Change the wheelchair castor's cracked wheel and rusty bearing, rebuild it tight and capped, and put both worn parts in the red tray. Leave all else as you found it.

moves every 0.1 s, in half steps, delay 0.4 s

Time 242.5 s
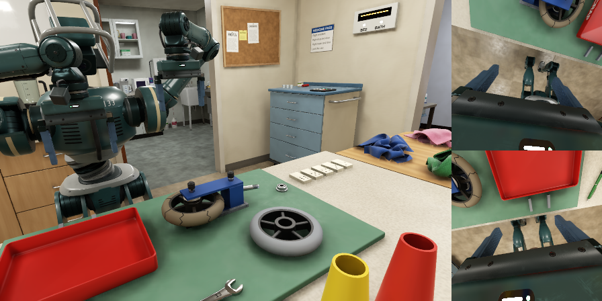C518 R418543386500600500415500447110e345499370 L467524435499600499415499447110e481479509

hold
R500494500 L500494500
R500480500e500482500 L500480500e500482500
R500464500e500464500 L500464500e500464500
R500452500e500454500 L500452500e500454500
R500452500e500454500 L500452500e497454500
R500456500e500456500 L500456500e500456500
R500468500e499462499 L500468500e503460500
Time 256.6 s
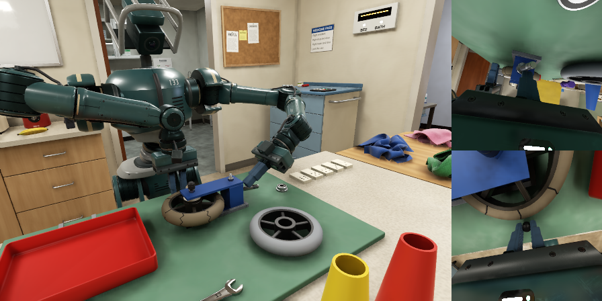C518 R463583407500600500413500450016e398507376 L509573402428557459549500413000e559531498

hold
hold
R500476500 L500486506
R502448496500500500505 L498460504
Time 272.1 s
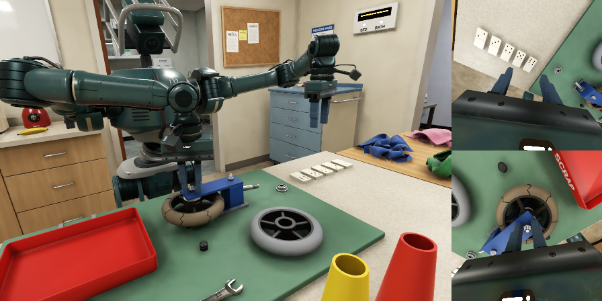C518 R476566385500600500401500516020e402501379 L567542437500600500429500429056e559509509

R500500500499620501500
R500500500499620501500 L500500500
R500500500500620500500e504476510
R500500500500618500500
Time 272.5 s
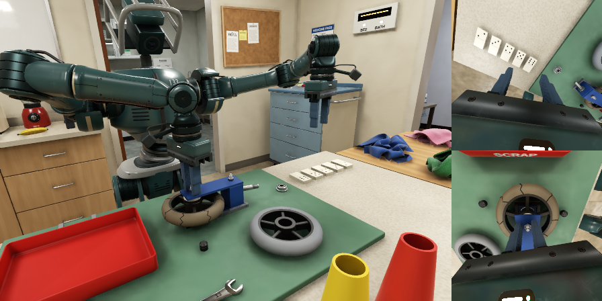C518 R476566385500600500449500586020e402497380 L567542437500600500429500429056e559509509

R499500501499620501500
R500500500499620501500
R500500500500618500500
R501500501500618500500e508474514
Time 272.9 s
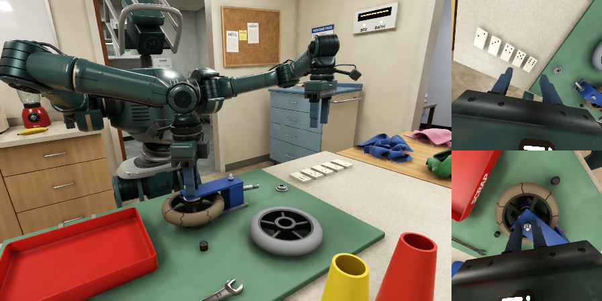C518 R476567385500600500533500594020e403493382 L567543437500600500429500429056e559509509

R499500501499620501500
R500498500499620501500
R500500500500620500500
R500500500500620500500e513470523
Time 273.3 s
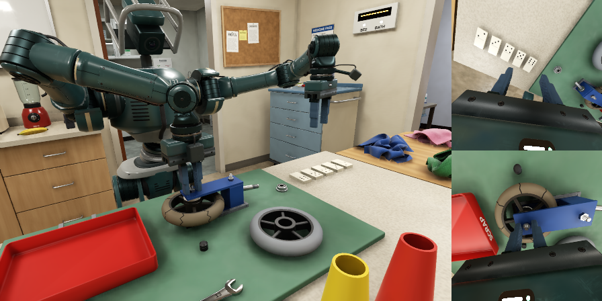C518 R476567385500600500593500536020e405488384 L567542437500600500429500429056e559509509

R499500501499618501500
R501500501499612501487
R500500500500572500500
R500500500500528500500
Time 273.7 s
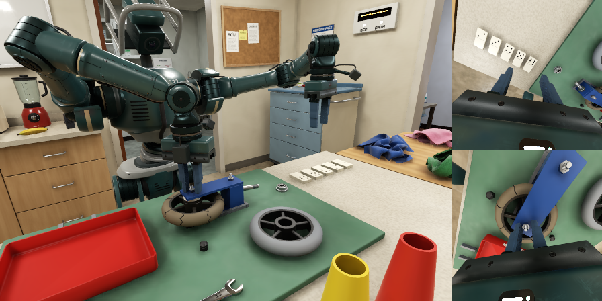C518 R476567385500600500587500451020e407482388 L567543437500600500429500429056e559509509

R500500497500504500500
R500500497500492500500
R500500497500452500500
R500500497500410500500
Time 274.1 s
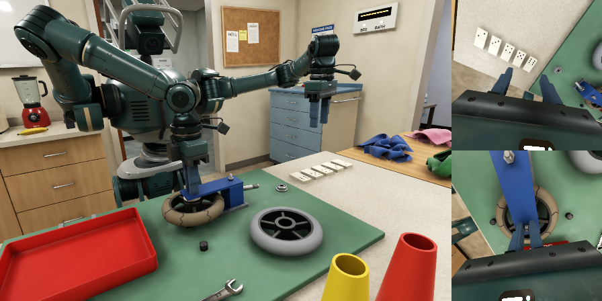C518 R476566385500600500549500413012e409478392 L567542437500600500429500429056e559509509

R500500497501390499500
R500500497501386499500
R500500497501386499500
R502500496499384499500
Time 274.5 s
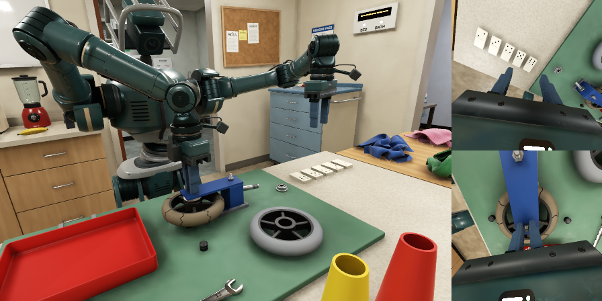C518 R476566385500600500574500433012e408481390 L567542437500600500429500429056e559509509

R502500496500384497500
R502500496500384497500e493520487
R502500496500384497500
R503498497499386499500
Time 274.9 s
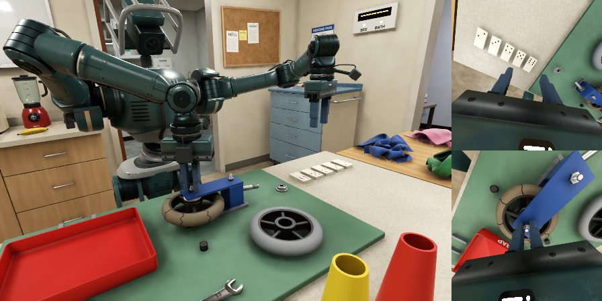C518 R476566385500600500600500509012e405487385 L567542437500600500429500429056e559509509

R503498497499384499500
R503498497500384497500
R503498497501386499500
R503498497501386499500
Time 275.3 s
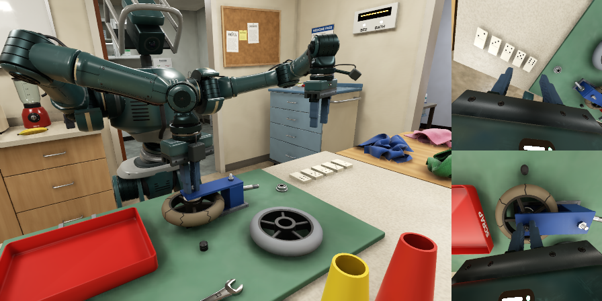C518 R476566385499600500560500580012e404491382 L567542437500600500429500429056e559509509

R503498497500386497500e496516493
R503498497500384497500
R503498497500384497500
R503498497501386499500
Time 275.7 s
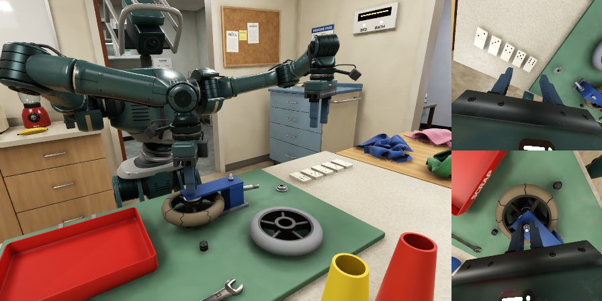C518 R476566385499600500482500598012e403496380 L567542437500600500429500429056e559509509

R501498499500386500500
R501498499500384500500e500512497
R501498499500386500500
R501498499501386499500
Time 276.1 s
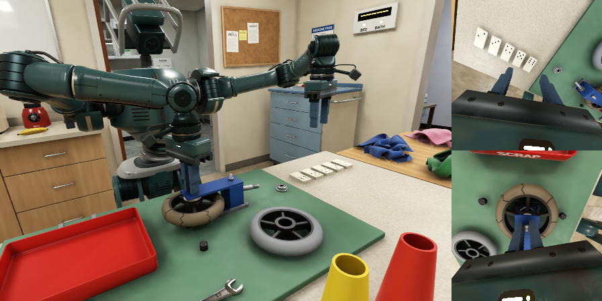C518 R476566385500600500415500553012e402500379 L567542437500600500429500429056e559509509

R501498499501386499500
R501498499500386500500e497512497
R501498499500386500500
R500498497500394500500
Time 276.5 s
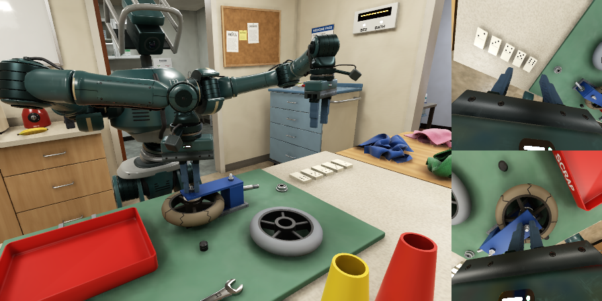C518 R476566385500600500404500472012e401503378 L567543437500600500429500429056e559509509

R500498497500434500500
R500498497499476499500
hold
hold
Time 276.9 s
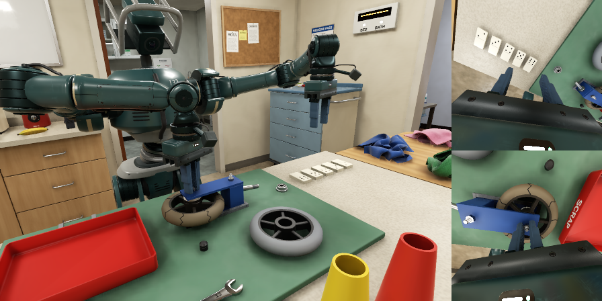C518 R476566385499600500455500411012e401506377 L567542437500600500429500429056e559509509

R500498497500500500510
R500498497500500500508
hold
hold
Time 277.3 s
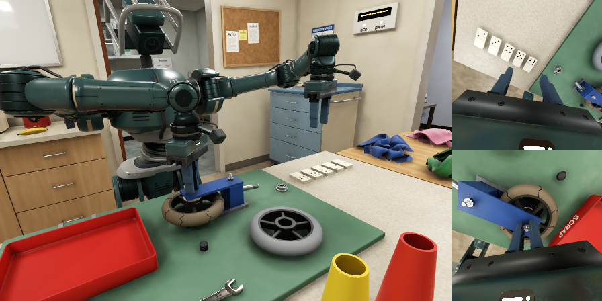C518 R476566385500600500465500406012e401506377 L567542437500600500429500429056e559509509

R500500500500510500500
R500500500500550500500e500486503
R500500500500592500500
R500500500500614500500
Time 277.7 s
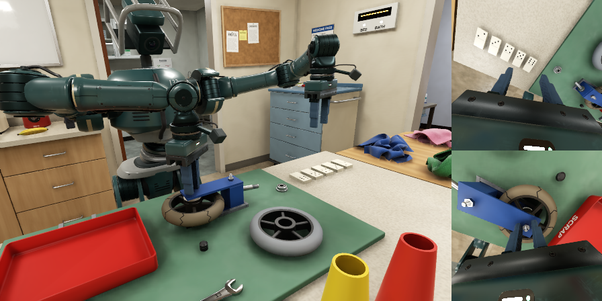C518 R476566385500600500465500406020e401506377 L567542437500600500429500429056e559509509

R500502500500620500500
R500502500500620500500
R501500501500620500500e501484504
R501498501499618501500
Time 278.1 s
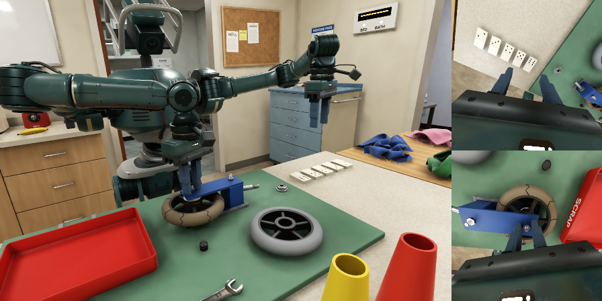C518 R476566385500600500421500439020e401504378 L567542437500600500429500429056e559509509

R500500500499620501500
R500500500500620500500e500480506
R500500500500620500500
R500500500500620500500
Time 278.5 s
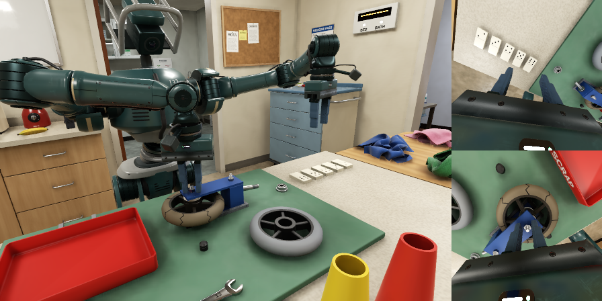C518 R476566385500600500402500521020e402501379 L567543437500600500429500429056e559509509

R500500500500618500500
R500500500499618501500e503476509
R500498500499620501500
R500500500500620500500
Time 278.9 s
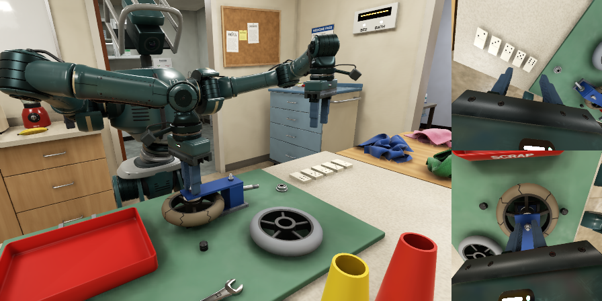C518 R476566385500600500464500593020e402497380 L567542437500600500429500429056e559509509

R499500501500620500500
R500500500499620501500e507474513
R500500500499620501500
R500500500500620500500
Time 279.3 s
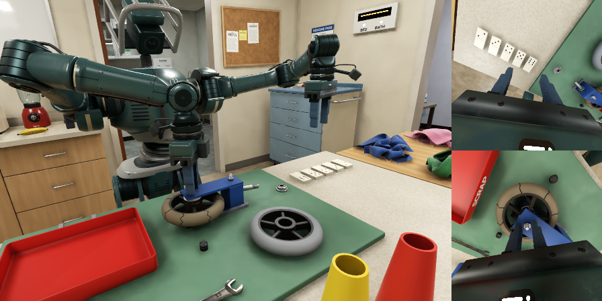C518 R476566385500600500538500592020e403493381 L567543437500600500429500429056e559508509

R499500501500618500500e508472517
R500500500499620501500
R501500501499620501500
R500500500500618500500
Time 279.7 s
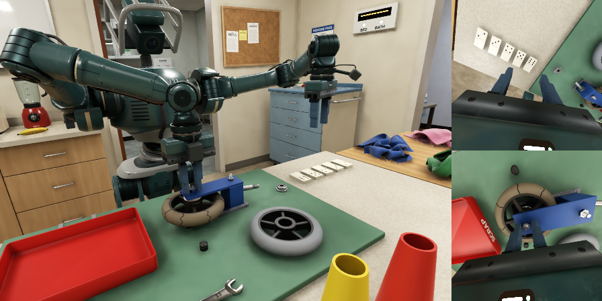C518 R476566385500600500595500530020e404488384 L567543437500600500429500429056e559508509

R500500500500610500487
R500500500500570500500
R501500501500526500500
hold
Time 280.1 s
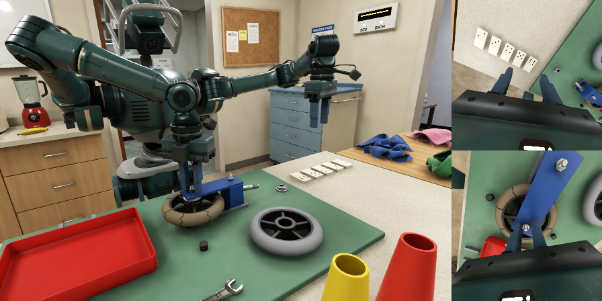C518 R476566385500600500578500438019e407482388 L567542437500600500429500429056e559509509

R501500499500492500500
R501500499500450500500
R501500499500406500500
R501498499501384499500
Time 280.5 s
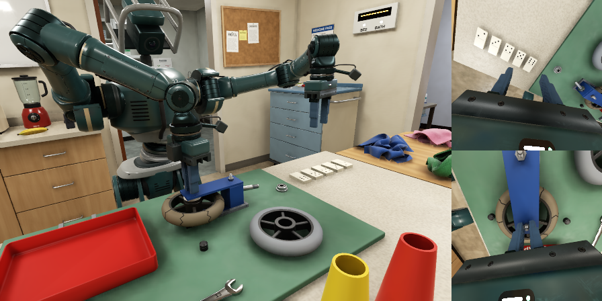C518 R476566385500600500563500422012e408480390 L567542437500600500429500429056e559509509

R501498499501380499500
R501498499501380499500e491522484
R501498499500382497500
R501498499500380497500
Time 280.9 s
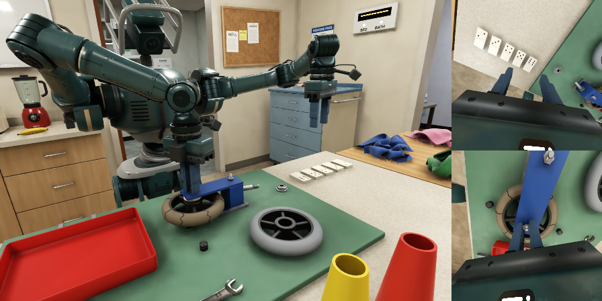C518 R476566385500600500595500468012e406484387 L567542437500600500429500429056e559509509

R501498499500380497500
R501498499501380499500
R501498499500382500500
R501498499500382500500e496518493
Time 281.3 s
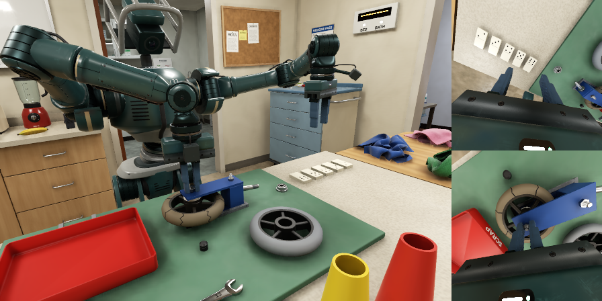C518 R476566385500600500586500552012e404489383 L567542437500600500429500429056e559508509

R501498499501380499500
R501498499501380499500
R501498499500382497500
R501498499500380497500e495514494
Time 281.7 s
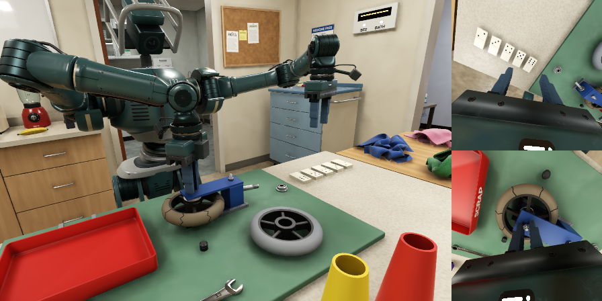C518 R476566385499600500515500599012e403495381 L567543437500600500429500429056e559509509

R500498497500380500500
R500498497500382500500
R500498497500380500500
R501498499500380500500
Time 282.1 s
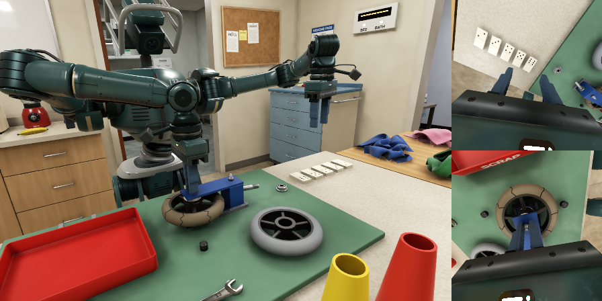C518 R476566385500600500434500575012e402499379 L567542437500600500429500429056e559509509

R501498499500380500500e500512497
R501498499500382500500
R501498499499382499500
R501498499501380499500e499506499
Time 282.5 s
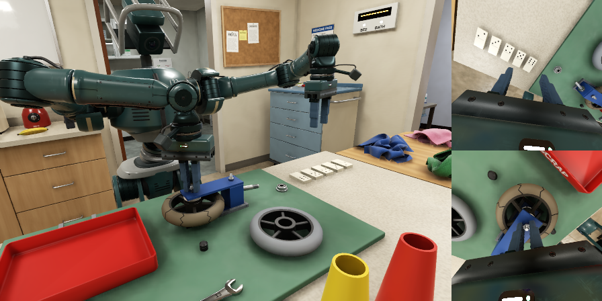C518 R476566385500600500400500497012e402503378 L567542437500600500429500429056e559509509

R501500499500388500500
R501500499500428500500
R501500499499472499500
hold
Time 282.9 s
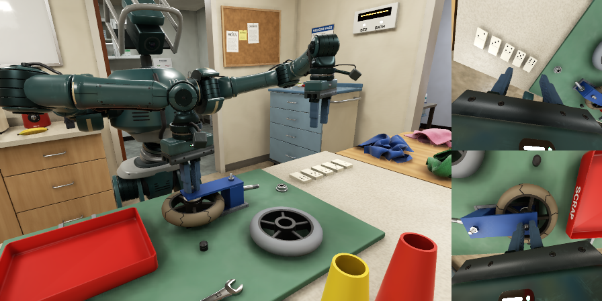C518 R476566385500600501437500422012e401505377 L567542437500600500429500429056e559509509

hold
R501500499500502500510
R501500499500502500508
hold
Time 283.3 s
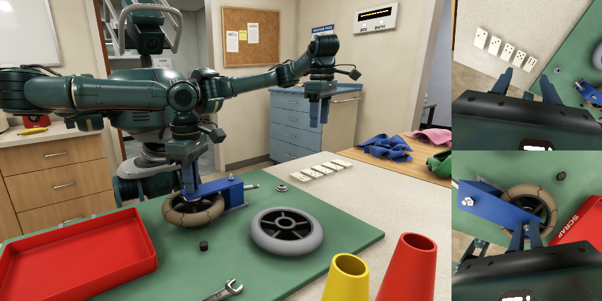C518 R476566385500600500466500406012e401506377 L567542437500600500429500429056e559509509

R500500500
R500500500500508500500
R500500500500548500500
R500500500500592500500
